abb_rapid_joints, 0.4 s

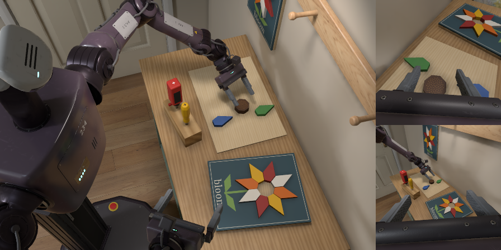R joints 49 62 -27 127 -56 24 -109, 424 -51 487, 14 91 -39, 99 -10 14, 110. L joints 8 80 -55 66 1 44 -120, 454 540 89, 64 -47 -60, -59 -81 0, 70. Torso joints 839. Base. Camera 525 -348 1340, -17 49 -86, 96 26 -4
T_ROB_R: MoveAbsJ [48.9,62.2,-26.8,127.0,-56.0,24.3,-109.5], vmax, fine, tool0;
T_ROB_R: g_MoveTo 110.0;
T_ROB_L: MoveAbsJ [8.4,79.8,-54.6,65.6,0.6,44.1,-120.1], vmax, fine, tool0;
T_ROB_L: g_MoveTo 69.6;
Set_torso [839.2];
Set_base [0.0,0.0,0.0];

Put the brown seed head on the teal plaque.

T_ROB_R: MoveAbsJ [48.8,62.3,-26.8,127.1,-55.9,24.4,-109.5], vmax, fine, tool0;
T_ROB_L: MoveAbsJ [10.8,75.8,-56.2,59.1,-1.8,47.9,-124.0], vmax, fine, tool0;
Set_base [0.1,0.0,0.0];
